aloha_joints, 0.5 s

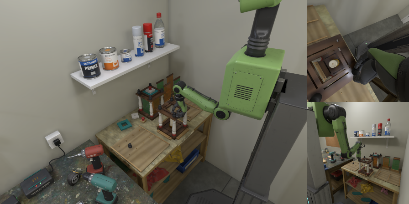R joints 8 0 103 -113 164, 448 -175 237, 55 16 -82, -79 -22 -57, 22, tips 13 28 124, 23 63 125, 5 67 126, -10 43 56. Torso joints 936. Base. Camera -13 730 1067, 47 -66 -58, -84 -55 -5
[0.134, 0.001, 1.790, -1.965, 2.866, 0.23, 0.013, 0.028, 0.124, 0.023, 0.063, 0.125, 0.005, 0.067, 0.126, -0.010, 0.043, 0.056, 0.936, 0.000, 0.000, 0.000]

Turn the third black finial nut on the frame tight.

[0.134, 0.000, 1.789, -1.958, 2.861, 0.40, 0.014, 0.020, 0.124, 0.023, 0.074, 0.125, 0.005, 0.073, 0.126, -0.010, 0.042, 0.061, 0.936, 0.000, 0.000, 0.000]
